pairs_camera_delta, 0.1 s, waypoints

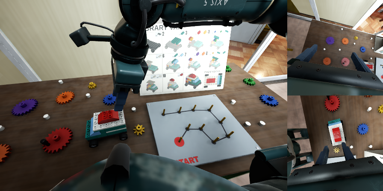R -67 10 302, -30 71 63, -25 -70 67, 42. L -453 -92 172, -10 18 98, 99 -12 13, 110. Base. Head -10 46. Camera 399, 0 -70 -72

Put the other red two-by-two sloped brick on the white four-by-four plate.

R: position x=+46 y=-1 z=-1 rotation rx=+2.0 ry=+6.1 rz=-5.9 grip=+40 | L: position x=+0 y=+0 z=+0 rotation rx=-0.9 ry=+0.0 rz=-0.1 | base forward=+0 left=+0 turn_left=+0.0 | head pan=-0.2 tilt=+0.0
